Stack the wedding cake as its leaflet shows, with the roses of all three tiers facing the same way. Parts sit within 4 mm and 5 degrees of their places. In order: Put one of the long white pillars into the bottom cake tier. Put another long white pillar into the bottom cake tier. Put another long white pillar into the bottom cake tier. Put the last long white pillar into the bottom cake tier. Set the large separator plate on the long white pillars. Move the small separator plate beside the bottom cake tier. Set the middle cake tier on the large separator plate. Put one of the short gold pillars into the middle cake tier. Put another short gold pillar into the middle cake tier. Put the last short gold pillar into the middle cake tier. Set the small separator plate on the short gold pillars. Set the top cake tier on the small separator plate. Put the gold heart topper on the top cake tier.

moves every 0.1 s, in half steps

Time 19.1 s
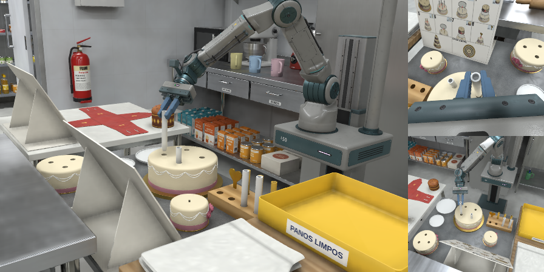C517 R470582568461561431413500549016e566497602

R502510500
R504522500
R504540498
R502552498
R500562500
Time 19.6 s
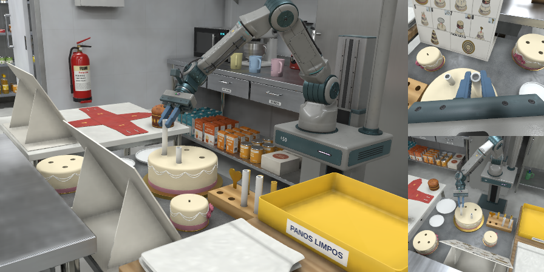C517 R471591568460561431413499549016e563499601

R502564500e472536481
R502564500500498498500
R502560498
R502546498500500498500
R504536498
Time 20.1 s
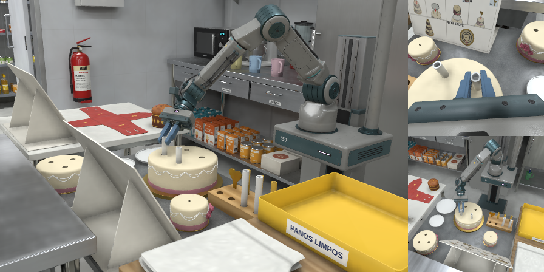C517 R470605569461561431413500549016e556508597

R504520498
R504508498502498500517
hold
hold
hold
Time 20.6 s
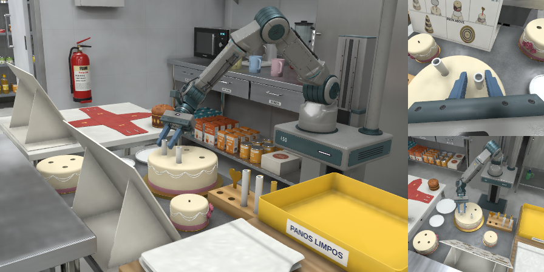C517 R471607568461561431413500549033e556509596

R500498500
hold
hold
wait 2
R502488504
R504474506
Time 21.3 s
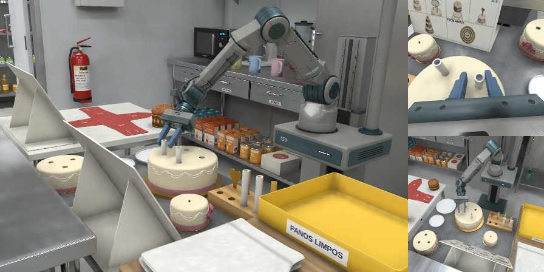C517 R471605568461561431413500549033e556509597

R510454510498500500500
R518444506
R536452489500496500500
R555470469500492500500
R571490446500488498500
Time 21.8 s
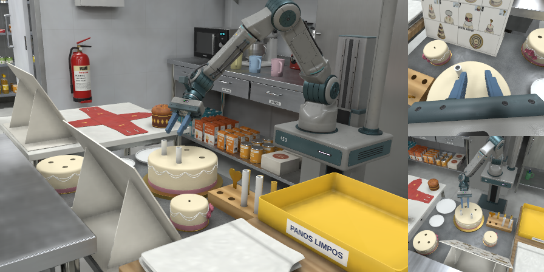C517 R481595565464561429411500545033e565499600

R579500436500484498500
R583504432500484500500e540484481
R585504432500484500500
R587506430500484500500
R585506432500484500500
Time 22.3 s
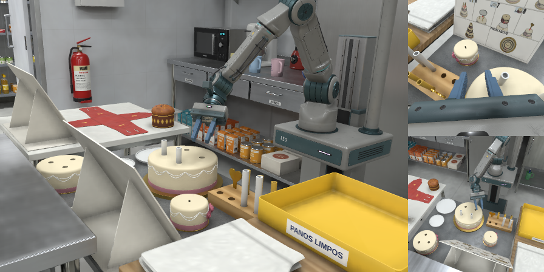C517 R503596548474561425405500532033e575494596

R583506432500484500500
R585504432500484500500
R585504432500484498500
R583504432500484498500
R577504438500484500500
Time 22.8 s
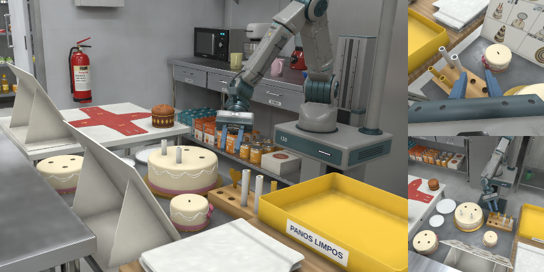C517 R525597530486561422402500518033e584492593

R569502446500486500500
R549502461500490500500e524500487
R531502475500494500500
R514502490
hold
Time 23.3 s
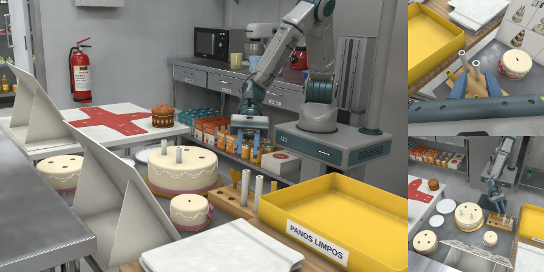C517 R535598523491561421401500512033e589492591

hold
hold
R500506492
R498512482
R495526466
R495536456
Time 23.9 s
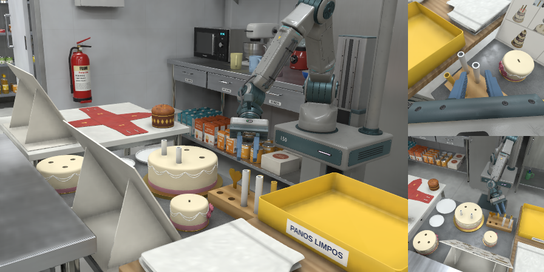C517 R534600519491561421401500512033e588494588

R493538452
R495534456
R497524468
R498516478
R498508490
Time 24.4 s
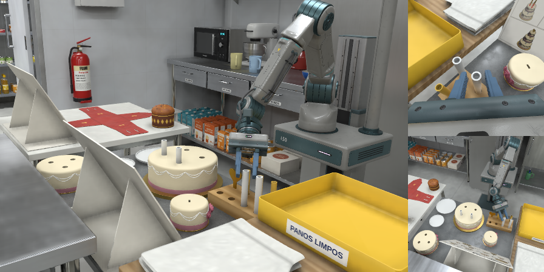C517 R533608509491561421401500512033e586502580

hold
R500498500
R500498500500500500466
hold
hold
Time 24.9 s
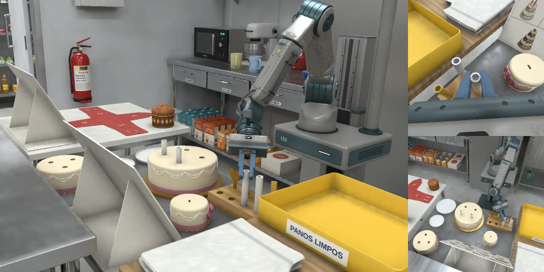C517 R533608509491561421401500512017e586502579

hold
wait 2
R500486500
R500472500
R500448502
R500430502498502500500
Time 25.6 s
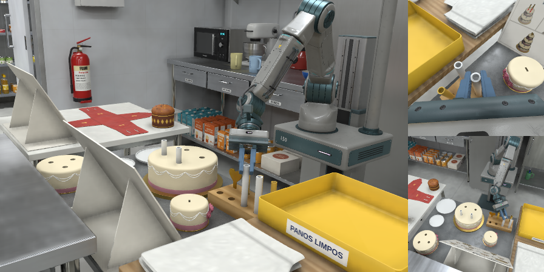C517 R533603509491561421401500512017e587499582

R498410502498504500500
R494400508500506500500
R485402526500510500500
R473412549500510500500
R462438571500510500500
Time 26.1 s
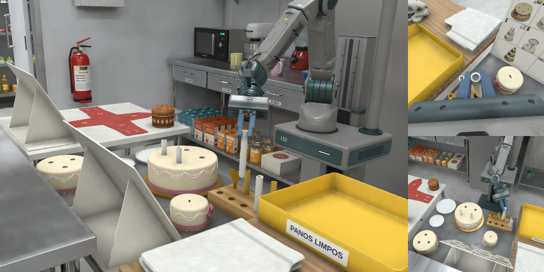C517 R530579514485561422402500518017e593486598

R454462585500510500500
R448478593500508500500e497484538
R448486597500508500500
R448488597500508500500
R448488597500508500500
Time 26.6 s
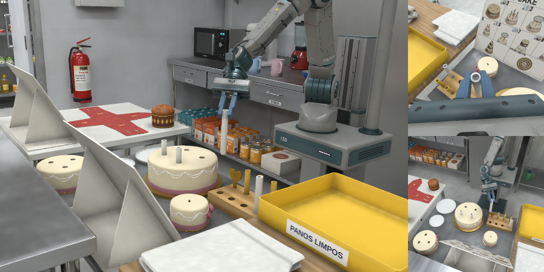C517 R517572538479560423403500526017e592481610

R448488599500508500500
R450492595500508500500
R454498585500508500500
R463510567502506500500
R477538543
